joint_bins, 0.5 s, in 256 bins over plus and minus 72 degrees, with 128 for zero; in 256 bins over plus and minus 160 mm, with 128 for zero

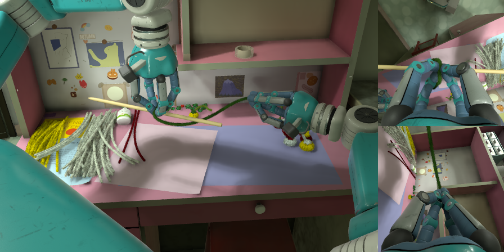R joints 77 22 -37 48 141 -70 -28, 596 30 223, -16 99 2, 77 11 63, 0, tips 0 -4 123, 5 0 127, 0 10 129, -6 0 128. L joints 119 54 -74 104 -59 97 -127, 397 119 255, -1 0 -100, -91 42 1, 1, tips 0 5 120, 9 0 120, 0 -9 120, -11 0 121. Torso joints 277. Camera -1 -329 582, 63 58 -52, 67 -74 -2

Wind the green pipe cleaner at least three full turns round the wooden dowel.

125 146 136 174 122 140 161 0 128 128 128 128 128 128 128 128 128 128 128 128 111 129 124 132 112 119 109 0 128 128 128 128 128 128 128 128 128 128 128 128 128
